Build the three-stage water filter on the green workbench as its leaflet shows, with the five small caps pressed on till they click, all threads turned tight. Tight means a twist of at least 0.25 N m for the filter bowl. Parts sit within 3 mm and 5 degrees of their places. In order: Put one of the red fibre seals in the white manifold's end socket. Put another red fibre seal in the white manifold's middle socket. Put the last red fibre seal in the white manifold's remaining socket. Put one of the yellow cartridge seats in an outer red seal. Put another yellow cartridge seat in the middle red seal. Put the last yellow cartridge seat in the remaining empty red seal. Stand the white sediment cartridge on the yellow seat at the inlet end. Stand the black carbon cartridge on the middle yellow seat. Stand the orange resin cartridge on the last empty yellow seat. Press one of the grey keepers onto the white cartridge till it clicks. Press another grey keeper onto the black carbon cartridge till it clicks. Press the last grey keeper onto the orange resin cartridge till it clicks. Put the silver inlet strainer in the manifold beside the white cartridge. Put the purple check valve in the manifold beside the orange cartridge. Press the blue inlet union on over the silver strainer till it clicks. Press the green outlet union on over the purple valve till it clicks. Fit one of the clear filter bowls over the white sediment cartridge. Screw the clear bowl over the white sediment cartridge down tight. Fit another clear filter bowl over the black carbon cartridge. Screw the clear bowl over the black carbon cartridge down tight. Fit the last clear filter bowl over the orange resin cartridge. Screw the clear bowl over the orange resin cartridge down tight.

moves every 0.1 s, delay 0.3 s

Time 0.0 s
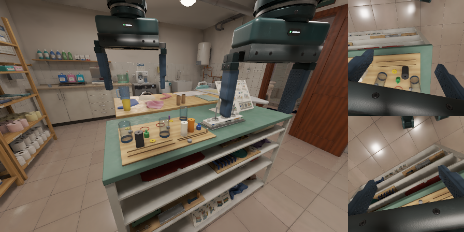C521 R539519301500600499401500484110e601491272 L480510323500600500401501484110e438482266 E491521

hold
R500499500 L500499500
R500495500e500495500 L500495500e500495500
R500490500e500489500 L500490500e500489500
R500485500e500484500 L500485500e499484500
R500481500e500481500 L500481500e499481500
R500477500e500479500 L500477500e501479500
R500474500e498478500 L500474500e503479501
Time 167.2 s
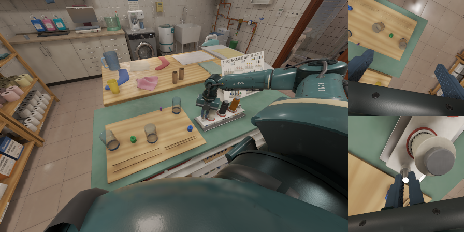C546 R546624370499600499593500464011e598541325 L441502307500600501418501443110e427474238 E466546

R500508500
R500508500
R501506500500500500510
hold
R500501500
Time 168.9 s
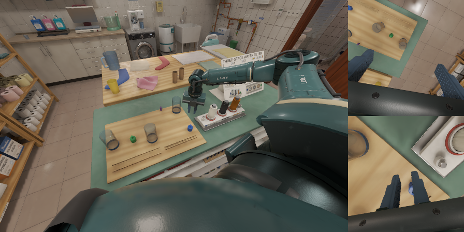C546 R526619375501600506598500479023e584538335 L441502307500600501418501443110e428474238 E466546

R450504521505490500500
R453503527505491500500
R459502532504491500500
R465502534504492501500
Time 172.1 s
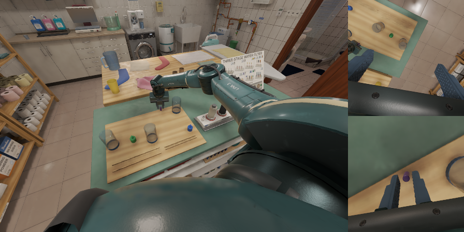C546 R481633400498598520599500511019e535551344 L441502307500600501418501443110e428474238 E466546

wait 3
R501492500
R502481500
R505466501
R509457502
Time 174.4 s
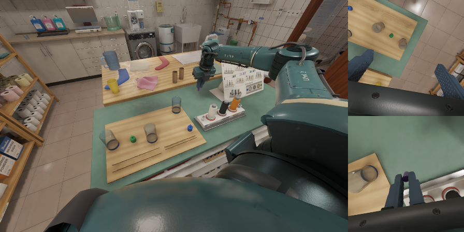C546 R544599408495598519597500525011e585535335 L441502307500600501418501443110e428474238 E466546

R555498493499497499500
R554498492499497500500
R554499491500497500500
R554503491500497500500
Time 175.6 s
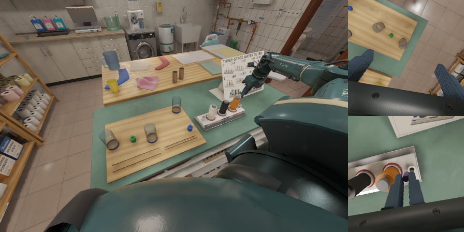C546 R609608399491598517592501539011e606540317 L441502307500600501418501443110e428474238 E466546

hold
hold
R500500500
hold
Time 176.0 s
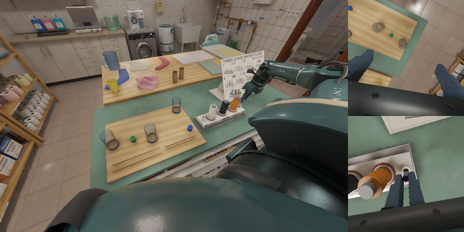C546 R611615399492598517592500540011e605541318 L441502307500600501418501443110e428474238 E466546

R499501499
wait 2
R500501500
hold
R500501500
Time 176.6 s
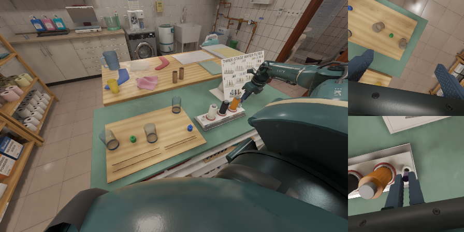C546 R611615398492598517592500540011e605541318 L441502307500600501418501443110e428474238 E466546

R499507501
R499514501500500501500
R499514501
R500510500
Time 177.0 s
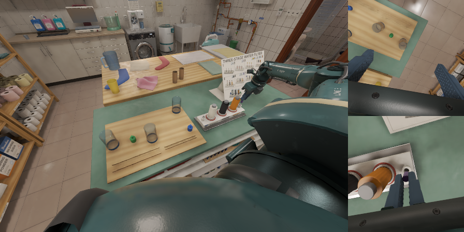C546 R611616398492598517592500540011e605541318 L441502307500600501418501443110e428474238 E466546

R500507500
R500505500
R500503500
hold
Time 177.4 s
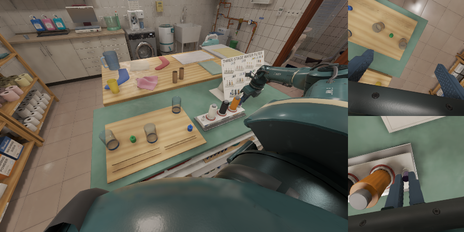C546 R611621399491598517592501540011e603542320 L441502307500600501418500443110e428474238 E466546

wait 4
R500499500
hold
hold
hold
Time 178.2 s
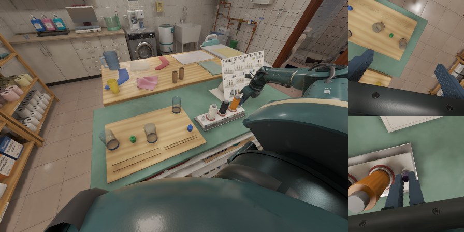C546 R611622399491598517592501540011e603542320 L441502307500600501418501443110e428474238 E466546

R500505500
R501509500
R500509500
R500506500500500500510
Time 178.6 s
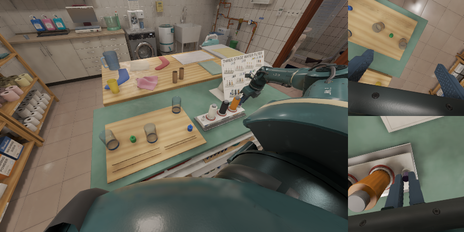C546 R611622399491598517592501540011e603542320 L441502307500600501418501443110e428474238 E466546

R500503500
hold
hold
R500498500
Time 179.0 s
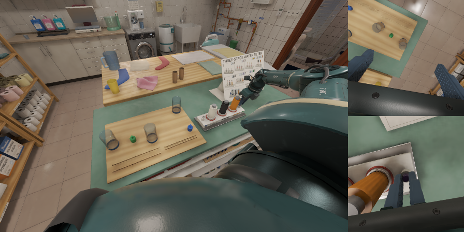C546 R611626399491598517592501540021e602543322 L441502307500600501418501443110e428474238 E466546

R500490500
R500479500
R498465499500501500500
R493455497499502500500
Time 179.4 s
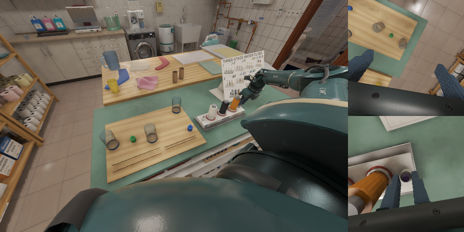C546 R611625399491598517592501540021e602543322 L441502307500600501418500443110e428474238 E466546

R481457490498505500500
R468466484497508499500
R458480479497509499500
R452492477497509499523
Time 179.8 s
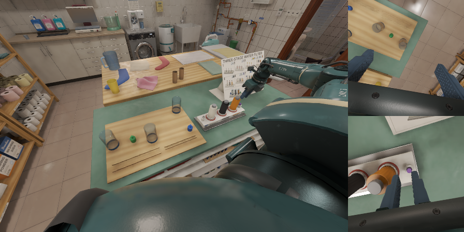C546 R607607397492598517593502536021e608540315 L441502307500600501418500443110e428474238 E466546

R449500475496509499500
R449502475496509500500
R449502474496508500500
R449501475497508500500
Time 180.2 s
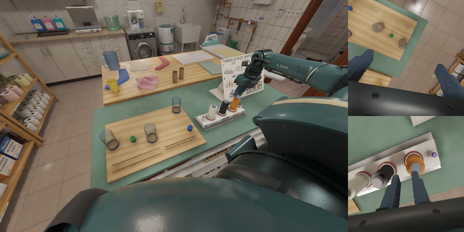C546 R588602388497599514597500523030e611540310 L441502307500600501418500443110e428474238 E466546

R449501475497508500500
R450501475496509501500
R450501475496509501500
R450501475496509500500
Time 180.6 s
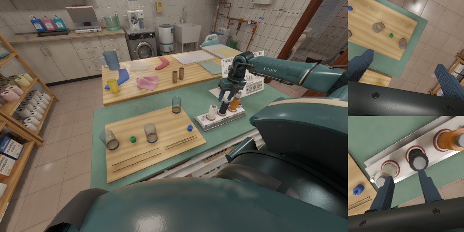C546 R569602378499599510599500513044e611540311 L441502307500600501418500443110e428474238 E466546

R450501474497508500500
R450503475497508500500e479497523 Le500500499
R454513477496509500500
R460524481496510501500
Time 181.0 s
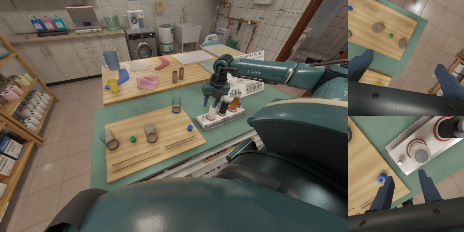C546 R548602368500600506600500499044e606540317 L441502307500600501418500443110e428474238 E466546

R473538485497507501500
R486543492499504501500
R496538497
R499527500
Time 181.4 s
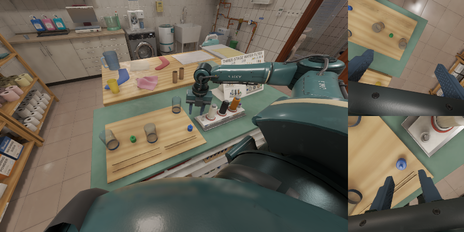C546 R529610359500600501599500486044e596540327 L441502307500600501418500443110e428474238 E466546

R500514500
hold
hold
hold
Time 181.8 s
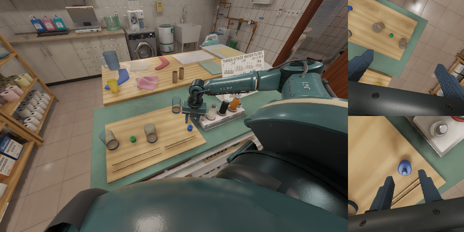C546 R527624358500600500599500484044e591543331 L441502307500600501418500443110e428474238 E466546

R499510500
R498520500499500500500
R498524500
R499521500
R500516499e493503504
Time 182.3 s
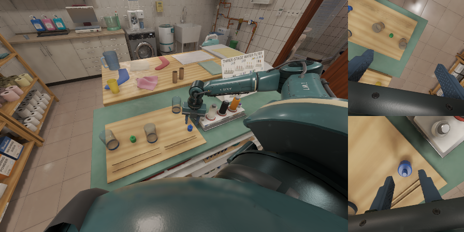C546 R527627358500600500599500484044e590545332 L441502307500600501418501443110e428474238 E466546

R500510499e495500503
R499504500
hold
hold
